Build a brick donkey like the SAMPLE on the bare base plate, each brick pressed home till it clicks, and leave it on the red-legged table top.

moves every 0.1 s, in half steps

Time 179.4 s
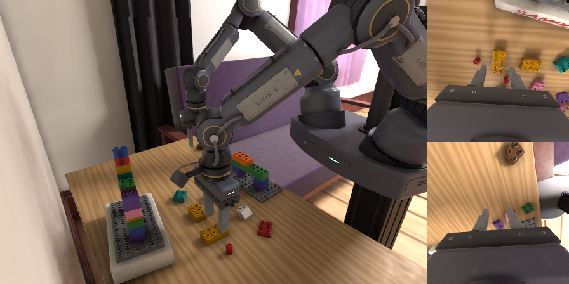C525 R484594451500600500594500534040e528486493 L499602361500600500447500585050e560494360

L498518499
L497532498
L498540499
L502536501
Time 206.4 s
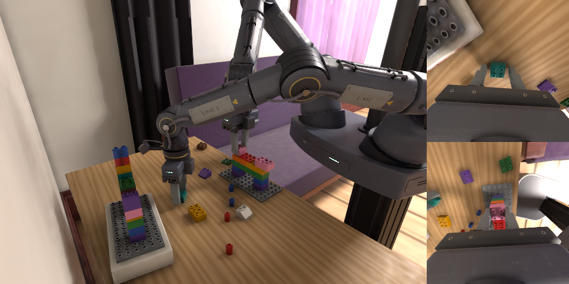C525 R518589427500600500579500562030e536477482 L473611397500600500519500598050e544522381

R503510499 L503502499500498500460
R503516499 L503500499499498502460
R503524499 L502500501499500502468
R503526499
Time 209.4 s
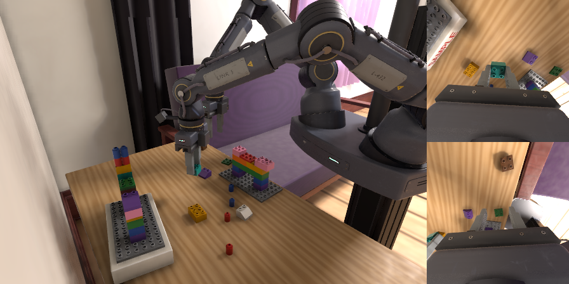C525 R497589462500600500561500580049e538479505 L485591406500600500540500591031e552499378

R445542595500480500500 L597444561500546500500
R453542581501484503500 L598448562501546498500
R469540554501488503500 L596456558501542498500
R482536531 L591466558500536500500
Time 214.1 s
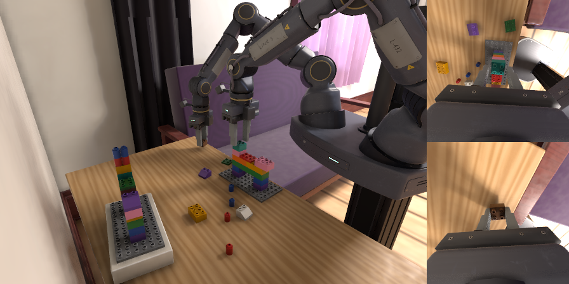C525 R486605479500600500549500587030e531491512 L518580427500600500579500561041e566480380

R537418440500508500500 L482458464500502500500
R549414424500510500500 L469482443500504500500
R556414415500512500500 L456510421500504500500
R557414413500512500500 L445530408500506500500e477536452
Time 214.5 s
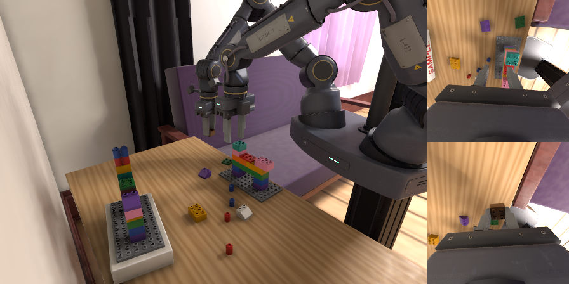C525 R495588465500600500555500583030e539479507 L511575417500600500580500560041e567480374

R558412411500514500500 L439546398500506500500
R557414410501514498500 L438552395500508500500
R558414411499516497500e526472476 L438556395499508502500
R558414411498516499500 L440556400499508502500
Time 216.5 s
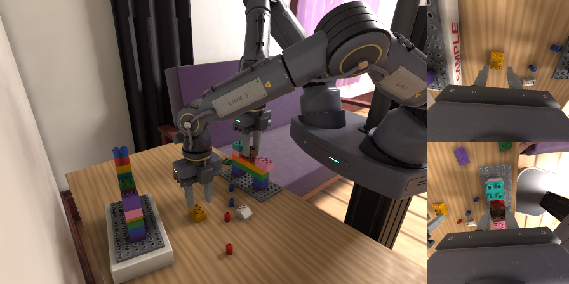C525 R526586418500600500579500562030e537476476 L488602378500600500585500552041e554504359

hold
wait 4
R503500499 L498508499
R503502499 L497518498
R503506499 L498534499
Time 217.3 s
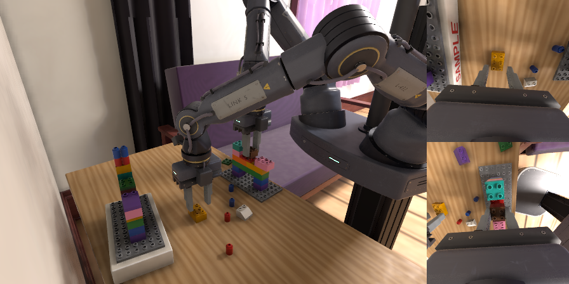C525 R526587418500600500579500562030e537476476 L487604378500600500585500552041e553506359

R502508501 L500540500
R502510501 L500532500
R502510501 L500520500500500500460
R502514501 L500508500
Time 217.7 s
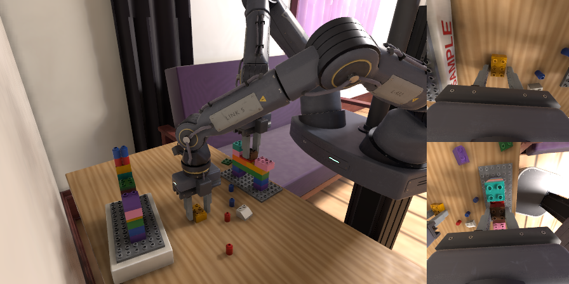C525 R526588418500600500579500562030e536477475 L487610378500600500585500552041e551510359

R502520501 L502506501
R502520501
hold
R502520501
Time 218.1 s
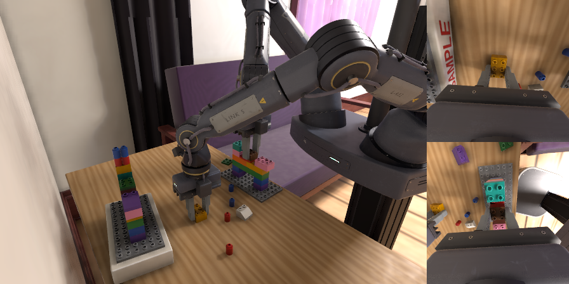C525 R526589418500600500579500562030e536477475 L487611378500600500585500552031e551511359

hold
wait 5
R502510501500500500510
R502502501
R502500501
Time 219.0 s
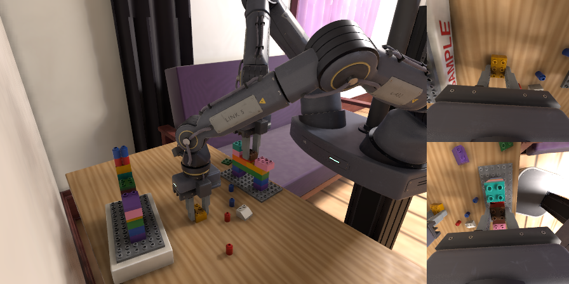C525 R525589418500600500579500562030e536477475 L487611378500600500585500552031e551511359

hold
L503500499
hold
hold
R503496499
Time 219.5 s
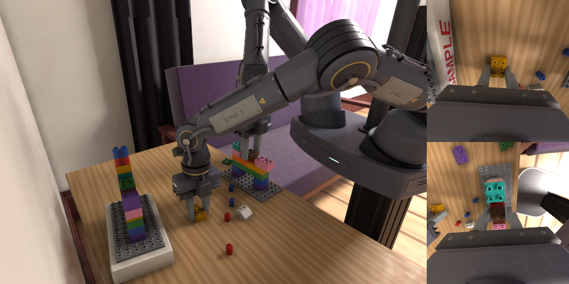C525 R525589418500600500579500562040e536477475 L487611378500600500585500552031e551511359

R503484499
R502470501
R499448506500498500500
R495434513500496500500 L502498501
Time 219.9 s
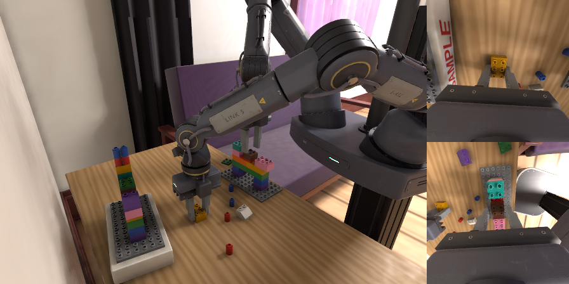C525 R525581418500600500578500562040e538475478 L487611378500600500585500552031e551510359

R485440530500494500500 L502486501
R475460550500492500509 L502470504
R463488576500488500500 L511450518
R453512593500486500500 L522436534500498500500
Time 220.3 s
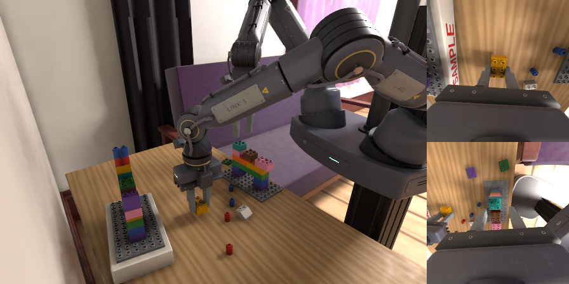C525 R519575430500600499574500568049e543471489 L488604380500600500585500552031e553507360

R447532603500484500500 L537426556500496500500
R445546607502482501500 L549422575500494500500
R443552610502480501500 L559424590500492500500e531434527
R446552605500482500500 L563430594500492500500
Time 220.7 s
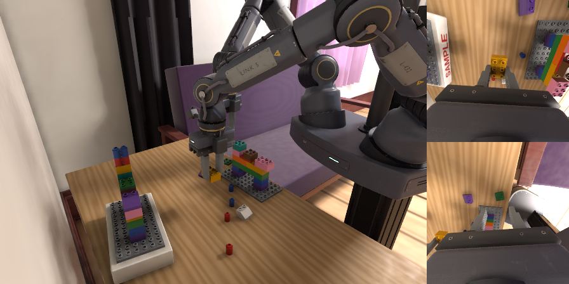C525 R507584452500600500564500577049e541474500 L498589395499600500583501556031e559492364

R453548593500486500500 L566434598501492498500
R462544573502490501500 L564436597501492498500
R475536548502492501500 L562442596501494498500
R487528527 L560450592500494500500
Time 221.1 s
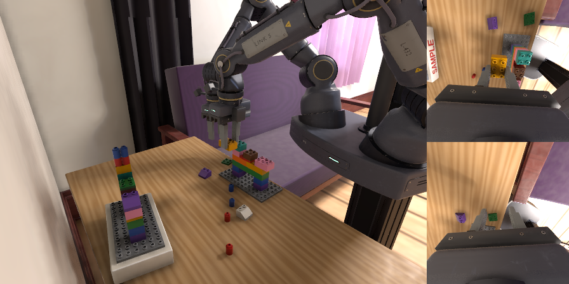C525 R500593466501600500559500581049e538479507 L511576416500600500580500560031e565481372

R496516511 L553470577
L542488559500498500500
L528510539501498498500
L516524521
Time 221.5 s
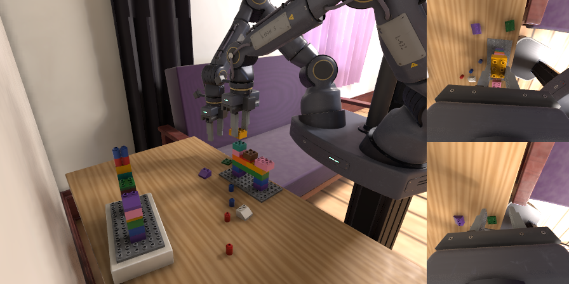C525 R499594467500600500559500581049e537480507 L518575427500600500579500562031e567478379

L506524506
L502514501
hold
hold
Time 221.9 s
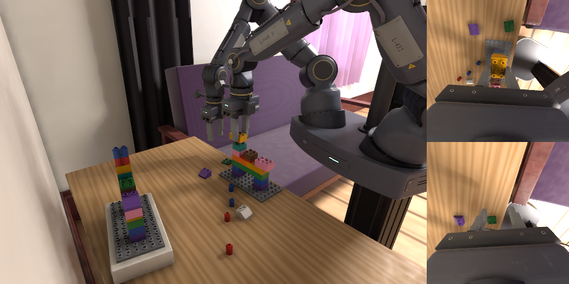C525 R499594466500600500559500581049e537480507 L518578428500600500579500562031e566479380

L504500498
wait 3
R503498499
hold
hold
L501500498
L500502500
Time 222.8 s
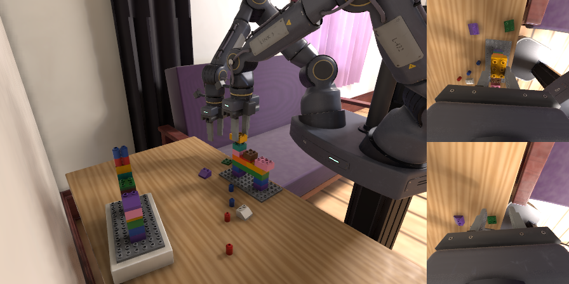C525 R499594466500600500559500581049e537480507 L518578427500600500579500562031e566479380

L500504500
L501508498
L503510499
L503510499
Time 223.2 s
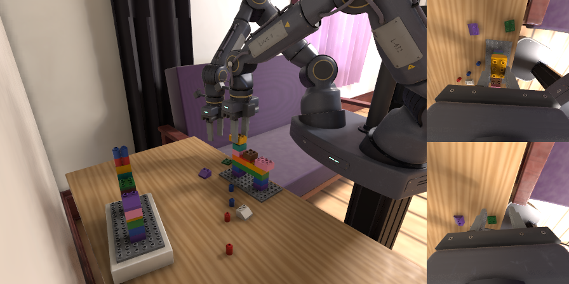C525 R499594466500600500559500581049e537480507 L518579427500600500579500562031e565480380

L503516499
L503522499
L503526499
hold
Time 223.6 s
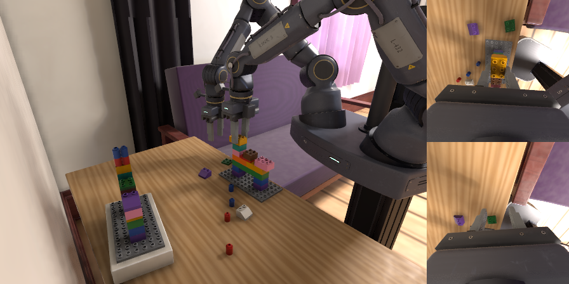C525 R499594466500600500559500581049e537480507 L518581427500600500579500562031e565480381

L503520499
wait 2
L503508499500502500510
L503502499
L503500499
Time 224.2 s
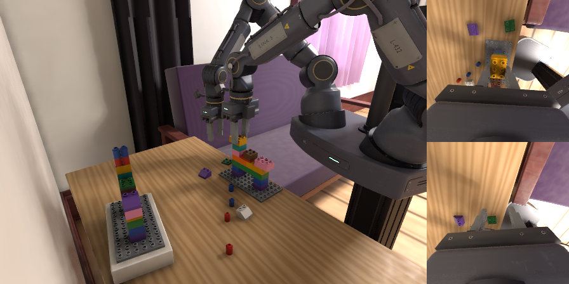C525 R499595466500600500559500581049e537480507 L518581427500600500579500561038e565480381

L503500499500500500500
hold
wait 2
L503496499
L503484499
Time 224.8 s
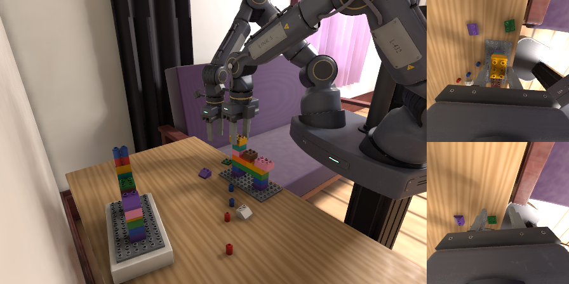C525 R499594467500600500559500581049e537480507 L518580427500600500579500561041e565480381

R504500498 L501468498
R509500489e495504501 L500454493500506500500
R515502478 L498448483500512500500
R525506464 L494464459500522500500
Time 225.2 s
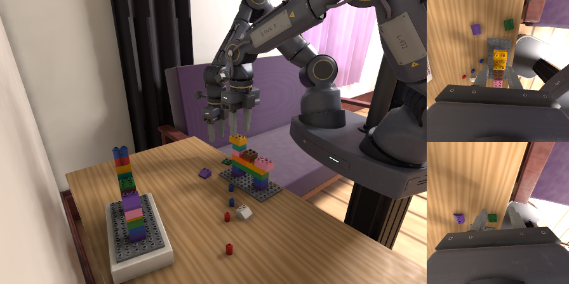C525 R501595464500600500559500581049e536481507 L517571425500600500583500556041e568477378

R534512450 L489490436500532500500
R538518443 L484520412500546500500
R540522442 L478540397500562500492
R529526457 L478552395500574500500
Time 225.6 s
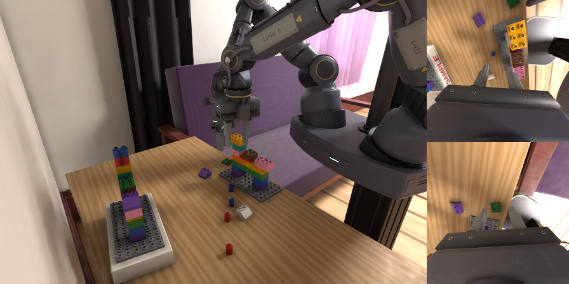C525 R508599453500600500559500581049e533481499 L513576407500600500597500523041e569479367

R519526474 L479560393500580500500e488548421
R509520489 L479564396502580501500
R505512496 L478564397501576503500
R502506501 L480564407499566502500
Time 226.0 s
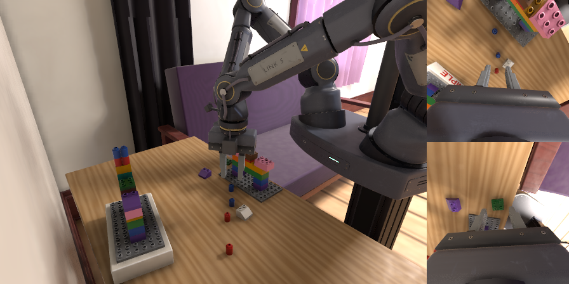C525 R510603450500600500559500581049e530483495 L509590385500600500595500468033e567489352

L483562421499554502500
L490554446500536500500
L495542469500520500500
L498526487499510502500
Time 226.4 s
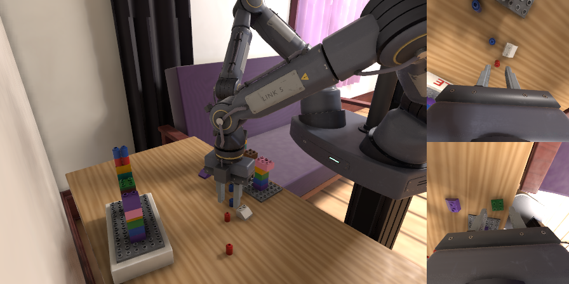C525 R510603450500600500559500581049e530484495 L506600375500600500585500447033e565498345

L500516496
hold
L503502499
hold
hold
L502498501
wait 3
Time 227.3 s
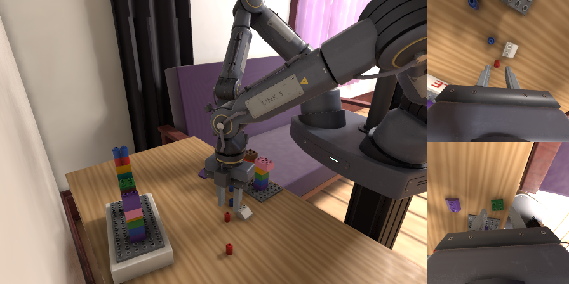C525 R510603450500600500559500581049e530484495 L507602375499600500585500447033e565499344

R501508498
R501520498
R500534500
R502540501499498502500
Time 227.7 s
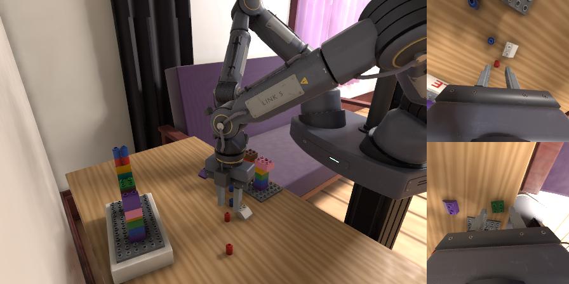C525 R510607450500600500559500581049e528486494 L507602375499600500585500447033e565499344

R503532499
R503520499500500500460
R501508498500500500460
R502504501500500500460
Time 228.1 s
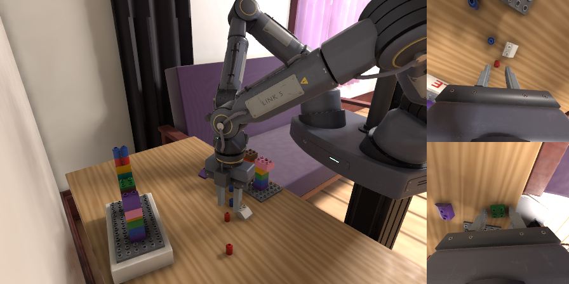C525 R510612450500600500558500581049e526489492 L506602375499600500585500447033e565499344

hold
R502500501500500500460
hold
hold
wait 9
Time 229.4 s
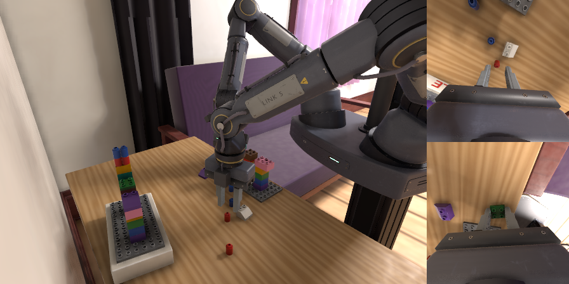C525 R510613450500600500558500581031e525489492 L507602375499600500585500447033e565499344

R502484501
R502464501
R502438501500502500500
R501414498500506500500
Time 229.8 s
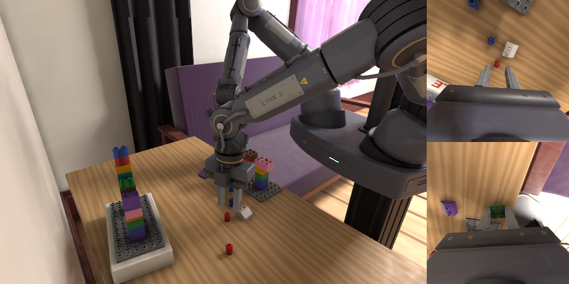C525 R510606450500600500559500581031e529485494 L506602375499600500585500447033e565499344

R499390490500508500500
R497374482500510500500
R494378466500512500500
R491392451500514500500
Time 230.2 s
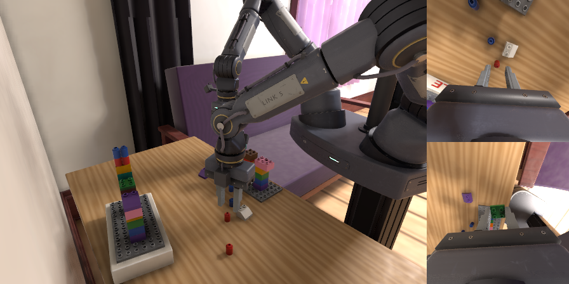C525 R509582447500600500564500577031e541474499 L507602375499600500585500447033e564499344

R488414428500512500500
R490436413501512498500
R513448410501512498500
R537452420500512500500
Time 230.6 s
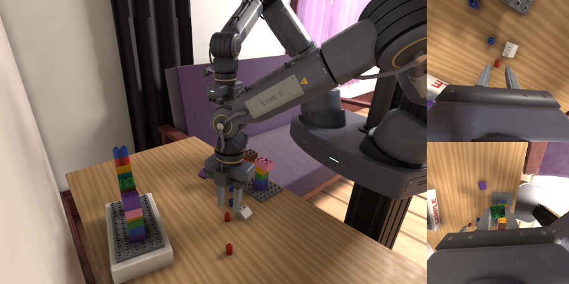C525 R508568431501600501571499571031e541472491 L506602375500600500585500447033e564499344

R561458438499510502500
R570472455499510502500
R566506469500508500500
R550538478498508499500
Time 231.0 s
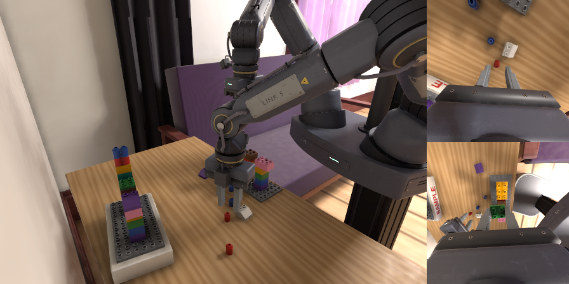C525 R520563420499600500576500565031e545469486 L507602375499600500585501447033e564499344

R534570485498508499500
R521584491500506500500
R511576497500504500500
R504558500
